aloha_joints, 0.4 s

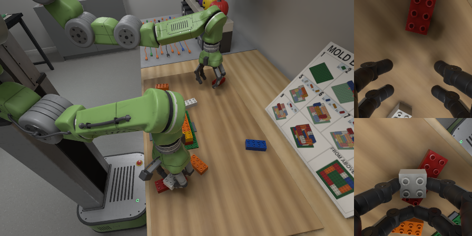R joints 19 -35 82 62 125 141 -29, 415 -316 874, 0 -1 -100, -71 70 0, 24, tips 19 -20 145, 18 21 146, -18 5 140, -18 -4 140. L joints -9 21 50 29 136 126 -76, 610 109 871, -2 0 -100, 76 -65 -1, 50, tips 18 33 147, 18 -33 146, -18 -33 146, -18 33 147. Torso joints 697. Base. Camera 439 -561 1356, 1 70 -72, 99 -10 -9
[-0.162, 0.371, 0.874, 0.502, 2.375, 2.194, -1.320, 0.40, 0.018, 0.033, 0.147, 0.018, -0.033, 0.146, -0.018, -0.033, 0.146, -0.018, 0.033, 0.147, 0.337, -0.610, 1.439, 1.083, 2.187, 2.455, -0.511, 0.19, 0.019, -0.020, 0.145, 0.018, 0.021, 0.146, -0.018, 0.005, 0.140, -0.018, -0.004, 0.140, 0.697, 0.000, 0.000, 0.000]

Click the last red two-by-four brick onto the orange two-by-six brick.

[-0.063, 0.715, 0.551, 0.346, 2.490, 1.972, -1.486, 0.39, 0.018, 0.033, 0.147, 0.018, -0.033, 0.146, -0.018, -0.032, 0.146, -0.018, 0.033, 0.147, 0.018, -0.598, 1.501, 1.031, 2.155, 2.502, -0.637, 0.08, 0.019, 0.014, 0.127, 0.018, -0.027, 0.116, -0.018, -0.023, 0.122, -0.018, 0.024, 0.121, 0.697, 0.000, 0.000, 0.000]
